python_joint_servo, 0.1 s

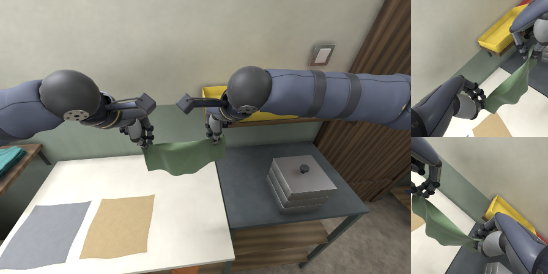R joints 105 31 -91 114 68 -77 74, 514 -22 400, 4 4 -100, 97 25 4, 0, tips 14 36 125, 24 50 126, 7 51 126, -10 43 56, -22 42 51. L joints 95 54 -77 126 70 -84 67, 486 159 402, 1 -7 -100, -99 10 -1, 0, tips 18 -45 122, 25 -58 125, 5 -53 123, -10 -43 56, -22 -42 51. Torso joints 799. Base. Head 0 40. Camera 135 0 720, 77 0 -64, 0 -100 0
right.servo_j([1.840, 0.534, -1.580, 1.986, 1.188, -1.335, 1.285])
right.gripper.move(0.000)
right.move_thumb(0.014, 0.036, 0.125)
right.move_index(0.024, 0.050, 0.126)
right.move_middle(0.007, 0.051, 0.126)
right.move_ring(-0.010, 0.043, 0.056)
right.move_little(-0.022, 0.042, 0.051)
left.servo_j([1.661, 0.945, -1.335, 2.197, 1.216, -1.465, 1.172])
left.gripper.move(0.000)
left.move_thumb(0.018, -0.045, 0.122)
left.move_index(0.025, -0.058, 0.125)
left.move_middle(0.005, -0.053, 0.123)
left.move_ring(-0.010, -0.043, 0.056)
left.move_little(-0.022, -0.042, 0.051)
torso.move(0.799)
base.move(0.000, 0.000, 0.000)
head.move(-0.001, 0.697)

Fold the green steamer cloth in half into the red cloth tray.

right.servo_j([1.858, 0.537, -1.563, 1.976, 1.217, -1.351, 1.265])
right.move_thumb(0.020, 0.073, 0.106)
right.move_index(0.017, 0.031, 0.117)
right.move_middle(0.004, 0.033, 0.115)
right.move_ring(-0.010, 0.042, 0.056)
right.move_little(-0.021, 0.042, 0.051)
left.servo_j([1.684, 0.939, -1.317, 2.183, 1.247, -1.488, 1.158])
left.move_thumb(0.019, -0.069, 0.109)
left.move_index(0.021, -0.042, 0.119)
left.move_middle(0.005, -0.044, 0.117)
left.move_little(-0.021, -0.042, 0.051)
head.move(0.001, 0.697)
